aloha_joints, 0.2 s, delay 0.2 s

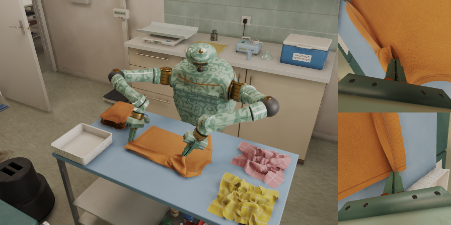R joints 120 48 -106 120 -142 87 -34, 579 -207 36, 50 -4 -87, 86 -7 50, 2. L joints 129 44 -116 108 -90 53 -106, 574 118 59, 24 -45 -86, -43 75 -50, 3. Torso joints 167. Base. Camera 1601 619 1001, -74 -42 -52, -49 87 -2
[2.258, 0.764, -2.018, 1.890, -1.572, 0.929, -1.854, 0.03, 2.095, 0.842, -1.859, 2.092, -2.474, 1.526, -0.594, 0.02, 0.167, 0.000, 0.000, 0.000]

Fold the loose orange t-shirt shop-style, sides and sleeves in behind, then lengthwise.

[2.253, 0.812, -2.051, 2.010, -1.665, 0.884, -1.741, 0.04, 2.089, 0.850, -1.866, 2.123, -2.495, 1.533, -0.571, 0.03, 0.167, 0.000, 0.000, 0.000]
